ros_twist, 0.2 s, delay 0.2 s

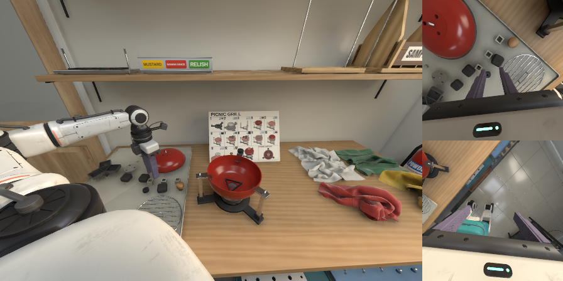R 336 -161 1258, 0 0 -100, 0 -100 0, 128. L 229 580 958, 1 0 -100, 15 -99 0, 39. Base. Head 50 30. Camera 128 69 1381, 56 66 -50, 77 -64 0

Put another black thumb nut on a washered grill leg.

right_twist: {linear: {x: 0.000, y: 0.000, z: 0.000}, angular: {x: 0.00, y: 0.00, z: 0.00}}
right_gripper: {position: 0.128}
left_twist: {linear: {x: -0.055, y: 0.028, z: -0.097}, angular: {x: -0.01, y: -0.01, z: 0.62}}
left_gripper: {position: 0.039}
cmd_vel: {linear: {x: 0.000, y: 0.000}, angular: {z: 0.00}}
head: {pan: 0.00, tilt: 0.00}
